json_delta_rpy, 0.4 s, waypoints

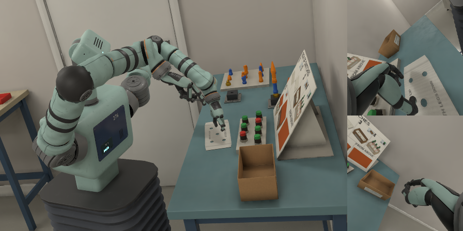R 405 22 325, 0 0 -100, 100 1 0, 0, tips 27 65 80, 25 93 102, 5 33 53. L 322 400 38, 0 0 -100, -71 71 0, 33, tips 13 -8 95, 13 -69 92, 5 -37 62. Base. Camera 1001 -1043 823, -48 78 -39, 88 44 -19

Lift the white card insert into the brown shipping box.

{"right": {"position": {"x": 0.0, "y": -0.1, "z": 0.0}, "thumb": {"thumb_x": -0.1, "thumb_y": -0.1, "thumb_z": 0.0}, "index": {"index_x": 0.1, "index_y": 0.4, "index_z": -0.4}, "middle": {"middle_x": 0.0, "middle_y": 0.0, "middle_z": -0.1}}, "left": {"position": {"x": -0.1, "y": -2.0, "z": -43.2}, "rotation": {"roll": 0.1, "pitch": 0.0, "yaw": 0.0}, "grip": 0.42, "thumb": {"thumb_x": 0.1, "thumb_y": -0.3, "thumb_z": -3.3}, "index": {"index_x": -0.1, "index_y": -2.8, "index_z": 0.5}, "middle": {"middle_x": 1.0, "middle_y": 0.0, "middle_z": 0.4}}, "base": {"forward": 0.1, "left": -0.1, "turn_left": 0.0}}
